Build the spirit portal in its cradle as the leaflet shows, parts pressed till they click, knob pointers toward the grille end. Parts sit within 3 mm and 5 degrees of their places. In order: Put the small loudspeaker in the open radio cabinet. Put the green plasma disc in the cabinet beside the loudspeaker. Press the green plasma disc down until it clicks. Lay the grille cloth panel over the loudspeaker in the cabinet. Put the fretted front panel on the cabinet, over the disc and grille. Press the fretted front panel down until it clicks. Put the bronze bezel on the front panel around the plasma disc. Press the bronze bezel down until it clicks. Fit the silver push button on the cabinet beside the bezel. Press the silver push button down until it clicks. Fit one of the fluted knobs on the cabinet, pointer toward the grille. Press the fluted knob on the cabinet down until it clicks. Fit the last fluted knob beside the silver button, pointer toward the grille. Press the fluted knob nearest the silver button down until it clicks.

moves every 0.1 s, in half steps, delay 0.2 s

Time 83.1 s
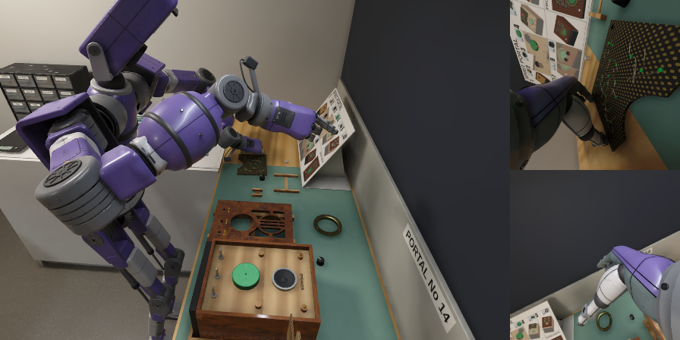C536 R533576403546555569584499445070t515489623i515604624m506544574r490540566e437573335 L502681536501572570400500501051t514499625i514407625m506457572r490459564e446609561

R473522592471476480500t500513500i500487500e527492520 L503450505482500496500t501501500m500500502
R469528604471476482500t500510500i500489500 L503448507471502492500
R468530606471478482500t500511500i500488500 L505454507467504491500r500500501
R468540604473478484500t500513500i500487500 L505464507465504491500t500501500
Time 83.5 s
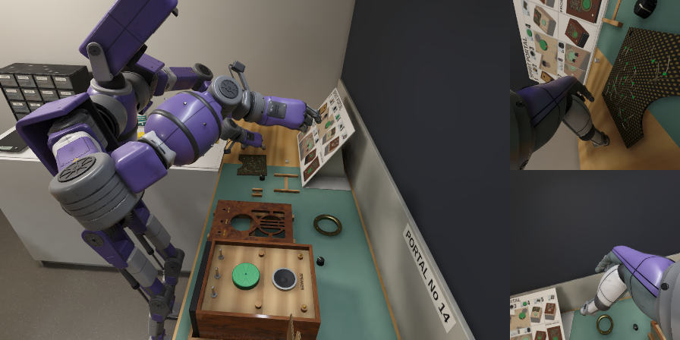C536 R528580420543563565590478462046t515505625i516588625m506544574r490540566e442572338 L503672536503579562400503502053t515499625i515407625m506457574r490460566e440603566

R471540600477480485500t500511500i500488500e549500541 L507472507465502491500
R472544598477480485500t500510500i500489500e552500547 L506480509463502490500
R472546596477480485500t500509500i500495500e552504554 L509484508463504490500
R472550594478482485500t500502499i500495499e553510558 L507488507465504491500
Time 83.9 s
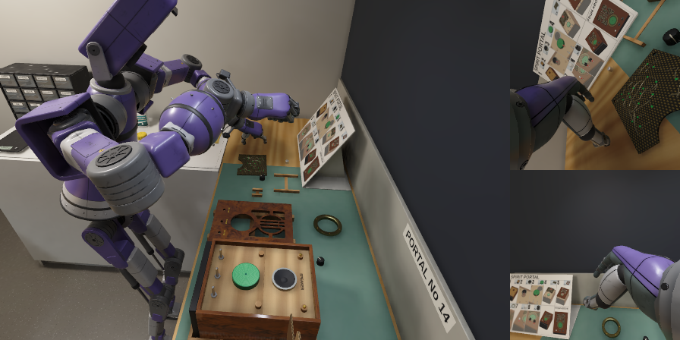C536 R522588439542569559591463478027t515517625i516574625m506544574r490540566e450573345 L504666536509590543400509502053t515500625i515406625m506457574r490460566e431597570

R471554594478482485500t501520495i502478494m500500498r500500498e552510564 L508490510465504491500
R473562590479482485500t500502500i499499500m500500501r500500501e550516565 L506496509463504490500
R474564589478482485500t501515497i501489497m500500499r500500499e547520571 L508498510463502490500
R474568585480484488500t500492502i499511503m500500501r500500501e542526572 L507502507465502491500
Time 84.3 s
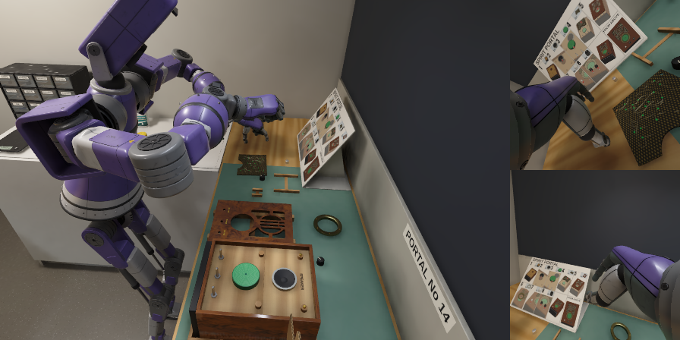C536 R516599458542573553588452497006t516530623i516559623m506544573r490540565e461574357 L506664537516597518401516502054t515500625i515406625m506457574r490460566e421593574

R475572581480484488500e538532573 L505504507467502491500
R476578575480484488500t499491502e532536572 L503506507471502492500
R480584569482484488500e527540569 L501506504479502494500
R481590563484486489500e521546566 L502504502487502495500
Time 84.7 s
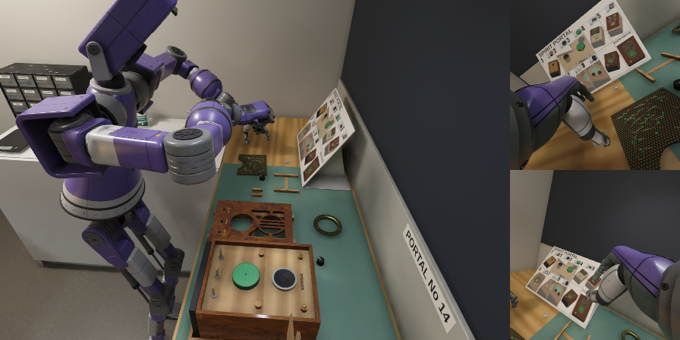C536 R511613476543577547582445516014t516526624i516567625m506544574r490540566e470579372 L507664538523597494403523499054t515500625i515406625m506457574r490460566e415590575

R482594556484488491500e516550560
R484598548486488491500e511554555
R488604540487488491500e504558548
R492604531489490492500e500560541
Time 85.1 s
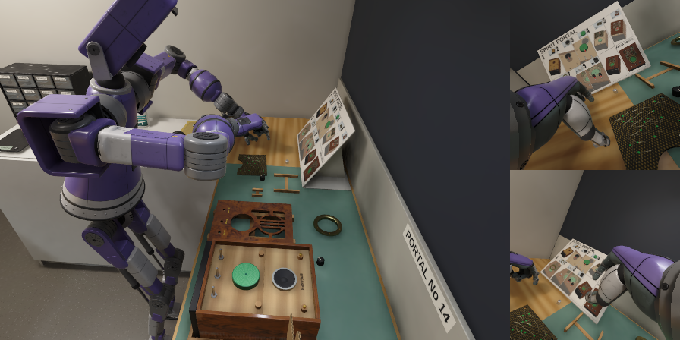C536 R507632488545579542575441531017t515524625i515569626m506544574r490540566e475588386 L508665538525596486403525498054t515500625i515406625m506457574r490460566e413590575

R493604523489490494500
R492598519491492496500e488576520
R495574513493494494500e483568511
R496546507
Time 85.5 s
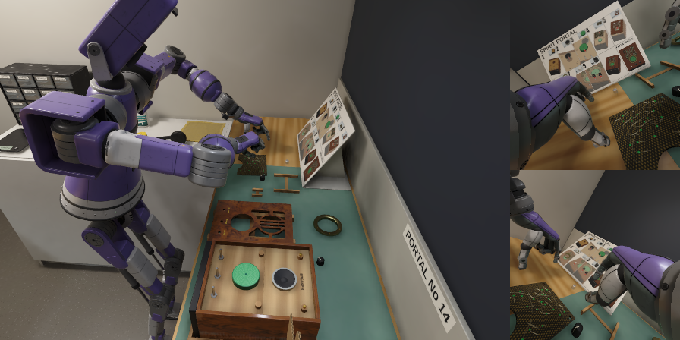C536 R505657495546580538569440542017t515524625i515569626m506544574r490540566e474605396 L508665538525596486403525498054t515500625i515406625m506457574r490460566e413590575

R500522502
hold
hold
hold
